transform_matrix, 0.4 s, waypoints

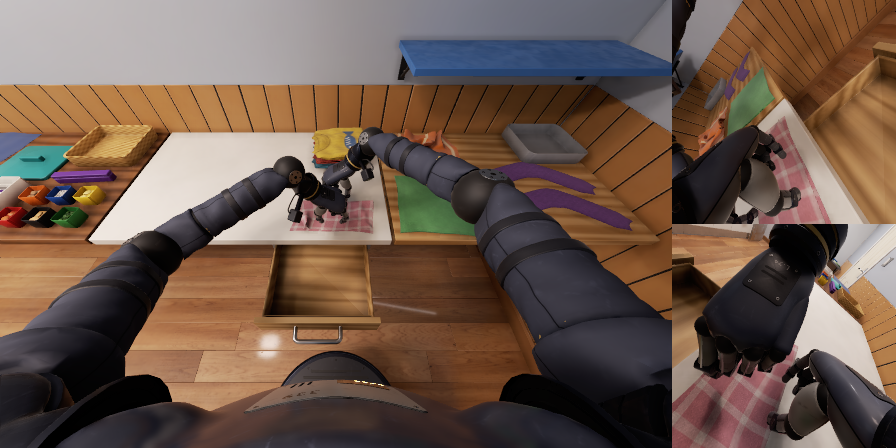R 637 0 834, 0 -4 -100, 0 100 -4, 29, tips 15 16 125, 15 77 125, 7 43 74, -10 40 66, -21 40 60. L 541 12 836, 15 5 -99, -1 100 5, 29, tips 15 -16 124, 15 -77 126, 6 -44 74, -10 -41 66, -21 -39 59. Base. Head 0 53. Camera 124 0 1378, 60 0 -80, 0 -100 0
right matrix: -1.000 0.002 -0.005 0.637 0.003 0.999 -0.042 0.000 0.004 -0.042 -0.999 0.834; gripper: 0.029; thumb: 0.015 0.016 0.125; index: 0.015 0.077 0.125; middle: 0.007 0.043 0.074; ring: -0.010 0.040 0.066; little: -0.021 0.040 0.060
left matrix: -0.989 -0.009 0.146 0.541 -0.002 0.999 0.049 0.012 -0.147 0.048 -0.988 0.836; gripper: 0.029; thumb: 0.015 -0.016 0.124; index: 0.015 -0.077 0.126; middle: 0.006 -0.044 0.074; ring: -0.010 -0.041 0.066; little: -0.021 -0.039 0.059
base: 0.000 0.000 0.000
head: -0.002 0.931

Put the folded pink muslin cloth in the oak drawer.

right matrix: -1.000 0.003 0.000 0.636 0.003 0.999 -0.042 0.002 -0.001 -0.042 -0.999 0.818; thumb: 0.015 0.017 0.125; index: 0.015 0.078 0.126; ring: -0.010 0.041 0.066
left matrix: -0.988 -0.010 0.155 0.546 -0.002 0.999 0.050 0.013 -0.155 0.049 -0.987 0.817; thumb: 0.016 -0.016 0.124
